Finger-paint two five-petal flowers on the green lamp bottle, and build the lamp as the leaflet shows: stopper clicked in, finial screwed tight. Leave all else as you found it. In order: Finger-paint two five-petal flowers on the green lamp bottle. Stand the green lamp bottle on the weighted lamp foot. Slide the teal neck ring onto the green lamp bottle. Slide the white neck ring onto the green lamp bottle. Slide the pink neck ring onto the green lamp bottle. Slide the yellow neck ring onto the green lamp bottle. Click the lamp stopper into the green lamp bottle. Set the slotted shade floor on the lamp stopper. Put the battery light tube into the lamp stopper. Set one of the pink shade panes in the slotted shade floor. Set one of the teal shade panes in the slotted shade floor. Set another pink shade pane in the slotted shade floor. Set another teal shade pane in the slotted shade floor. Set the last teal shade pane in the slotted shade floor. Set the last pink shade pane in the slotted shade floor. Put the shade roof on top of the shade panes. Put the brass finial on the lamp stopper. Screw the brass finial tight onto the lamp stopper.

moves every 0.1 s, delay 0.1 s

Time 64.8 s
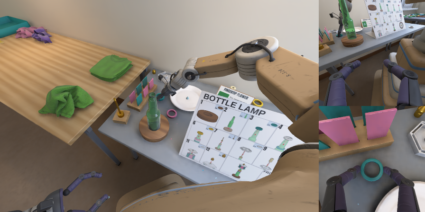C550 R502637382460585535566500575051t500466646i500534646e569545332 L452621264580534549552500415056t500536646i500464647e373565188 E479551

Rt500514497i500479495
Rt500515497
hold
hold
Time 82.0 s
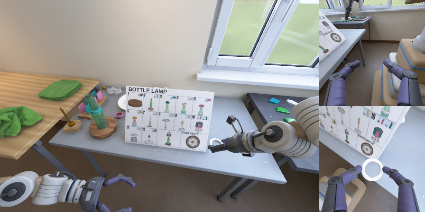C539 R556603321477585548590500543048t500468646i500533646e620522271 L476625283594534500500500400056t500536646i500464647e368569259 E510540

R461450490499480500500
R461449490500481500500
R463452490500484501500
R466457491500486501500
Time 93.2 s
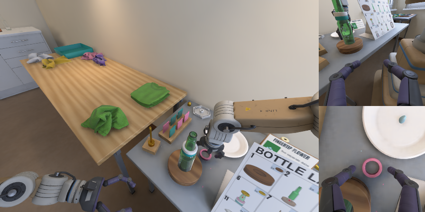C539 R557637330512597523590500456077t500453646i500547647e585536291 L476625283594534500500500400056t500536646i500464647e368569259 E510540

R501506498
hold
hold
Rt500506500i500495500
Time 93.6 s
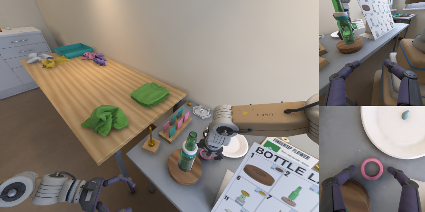C539 R557639330512597523590500456077t500453646i500547647e585539291 L476625283594534500500500400056t500536646i500464647e368569259 E510540

hold
Ri500495500
Rt500505500i500495500
Rt500505500i500495500
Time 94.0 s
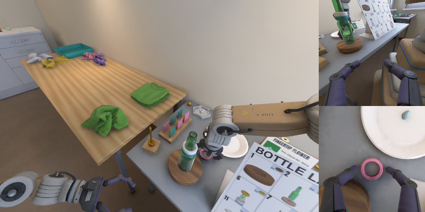C539 R557639330512597523590500456067t500458646i500542647e585539291 L476625283594534500500500400056t500536646i500464647e368569259 E510540

Ri500495500
Rt500505500i500495500
Rt500505500i500495500
Rt500505500i500495500
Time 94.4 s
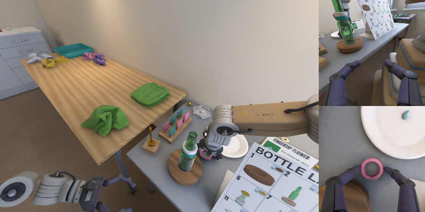C539 R557639330512597523590500456054t500465646i500536647e585539291 L476625283594534500500500400056t500536646i500464647e368569259 E510540

Rt500505500i500495500
Rt500502500i500497500
Rt500506499i500489498
Rt500511498i500482496
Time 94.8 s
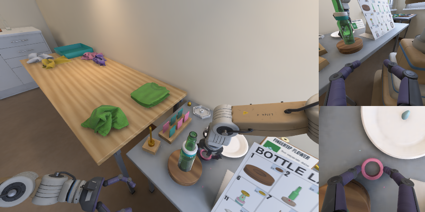C539 R557639330512597523590500456051t500467646i500534647e585539291 L476625283594534500500500400056t500536646i500464647e368569259 E510540

Rt500513497i500479495
Rt500515496i500479495
hold
hold
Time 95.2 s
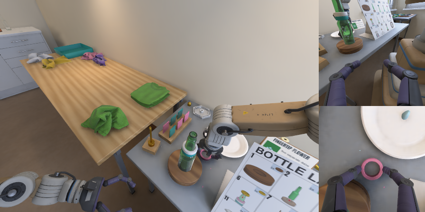C539 R557639330512597523590500456049t500468646i500533646e585539291 L476625283594534500500500400056t500536646i500464647e368569259 E510540

R500488499
R500475500500499500500e501481499
R500462502500494500500e504471497
R500452504500487500500e508465494
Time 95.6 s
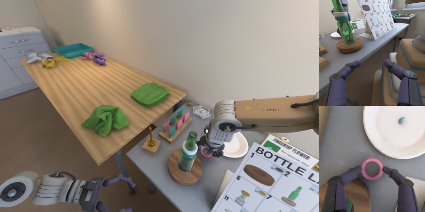C539 R557633331511597523591500457049t500468646i500533646e586535290 L476625282594534500500500400056t500536646i500464647e368569259 E510540

R499444506500480500500
R499438507499475500500
R497435506499471500500
R493435504500468500500
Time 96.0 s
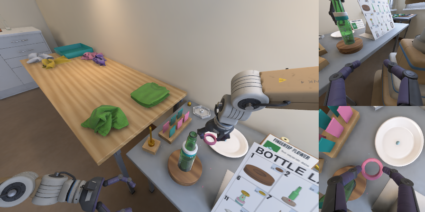C539 R556608334503597526599500488048t500468646i500533646e591518286 L476625282594534500500500400056t500536646i500464647e368569259 E510540

R489437500500467500500
R484437494499467500500
R478442487499468500500
R471446481499469500500
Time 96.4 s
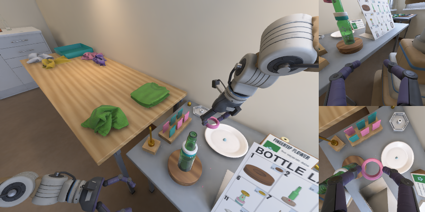C539 R550581333491596525593499536048t500468646i500533646e593502278 L476625283594534500500500400056t500536646i500464647e368569259 E510540

R465461473499472500500
R461476468499475501500
R466496469499481501500e491493497
R475512475500487500500
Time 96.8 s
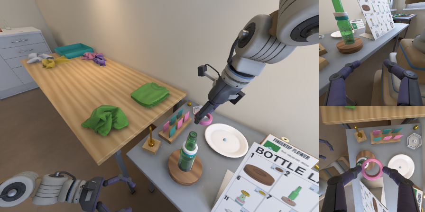C539 R535567321482597519572500569048t500468646i500533646e590492272 L476625283594534500500500400056t500536646i500464647e369569260 E510540

R486519484500493500500
R494518492
R499510497
hold
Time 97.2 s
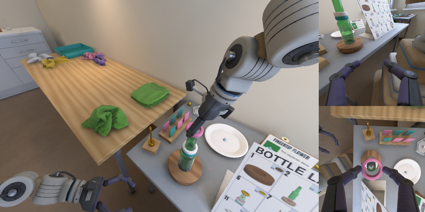C539 R529575316481597517566499575048t500468646i500533646e588494274 L476625283594534500500500400056t500536646i500464647e368569259 E510540

R501499499500500501500
hold
R501500499
R501504498
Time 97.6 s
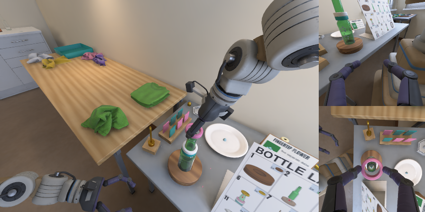C539 R529575316480597517566500575048t500468646i500533646e588494274 L476625283594534500500500400056t500536646i500464647e368569259 E510540

R501509497499500500500
R501512497
R501514498
R501520499
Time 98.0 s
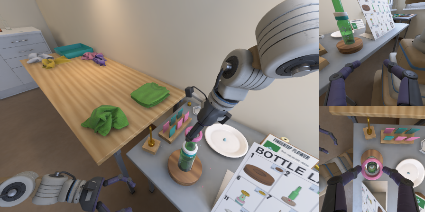C539 R529580315481597516566501575048t500468646i500533646e589496275 L476625283594534500500500400056t500536646i500464647e368569259 E510540

R501525499
R501527498
R501524498
R500518499
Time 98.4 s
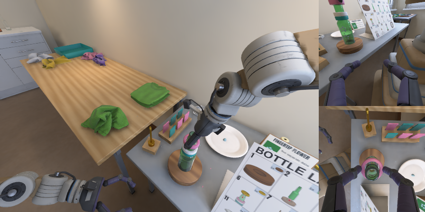C539 R529592315481597516566501575048t500468646i500533646e588503280 L476625283594534500500500400056t500536646i500464647e368569259 E510540

R501512499
R501505499
hold
hold
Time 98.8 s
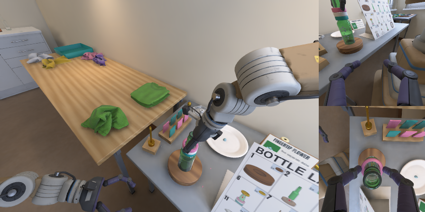C539 R529595315481597516566501575048t500468646i500533646e588505281 L476625283594534500500500400056t500536646i500464647e368569259 E510540

Rt500507499i500489498
Rt500499500i500499500
Rt500498500i500502500
Rt500496500i500504500
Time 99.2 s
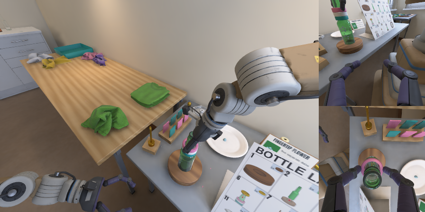C539 R529595315480597516566501575051t500466646i500534646e588505282 L476625283594534500500500400056t500536646i500464647e368569259 E510540

Rt500490500i500510500
Rt500490500i500510500
Rt500494500i500506500
hold
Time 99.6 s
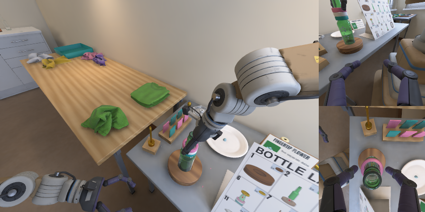C539 R529595315480597516566501575070t500456646i500543646e588505282 L476625283594534500500500400056t500536646i500464647e369569259 E510540

hold
hold
E492502
E468506
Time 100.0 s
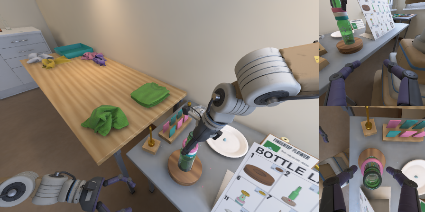C539 R529595315480597516566501575070t500456646i500543646e588505282 L476625283594534500500500400056t500536646i500464647e368569259 E510540

E436511
E409515
E400516
E412514
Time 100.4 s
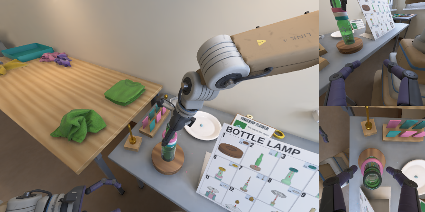C542 R500594320476597509538501592070t500456646i500543646e567504307 L461624272589534530532500405056t500536646i500464647e366568216 E491543

E444509
hold
hold
hold
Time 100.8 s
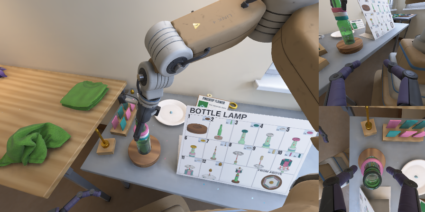C544 R484594319475597505520501598070t500456646i500543646e552504319 L454623264582534547549500413056t500536646i500464647e371567191 E480545

hold
hold
hold
R505487498
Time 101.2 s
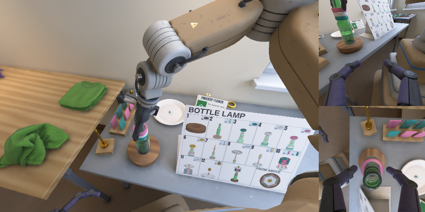C544 R483594319475597504520501598070t500456646i500543646e551504319 L453623264581534547550500413056t500536646i500464647e372567190 E480545

R509475499t500496500i500504500
R516468502500502501500
R522469507500506501500
R535472519500512501500
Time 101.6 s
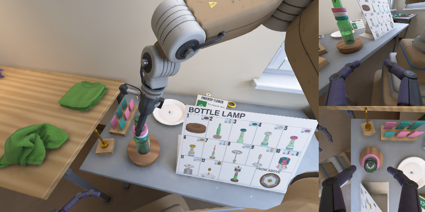C544 R488584320474596505522501598076t500453646i500546647e557499318 L453623264581534547550500413056t500536646i500464647e372567190 E480545

R545479530499517501500e543492496
R550484537499520501500
R551486538500522501500
R550488539502524501500
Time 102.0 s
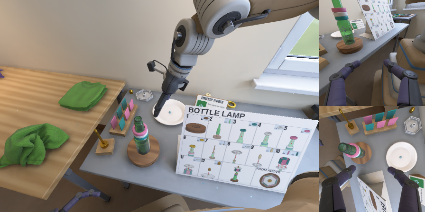C544 R506575333474596511546502589078t500453646i500547646e575495316 L453623264581534547550500413056t500536646i500464647e371567190 E480545

R551488540503524500500
R550490539504523500500
R551492539505524501500e526504492
R552498537505523501500e524506492
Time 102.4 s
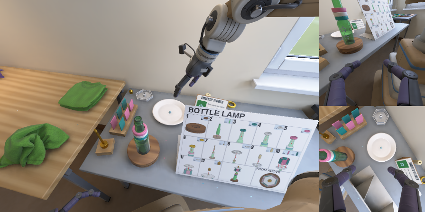C544 R530571353479594525577500564078t500453646i500547646e594498312 L453623264581534547550500413056t500536646i500464647e371567190 E480545

R554502537506522501500
R554508535507520501500
R553514532507518501500
R554520531507517501500 L501499499
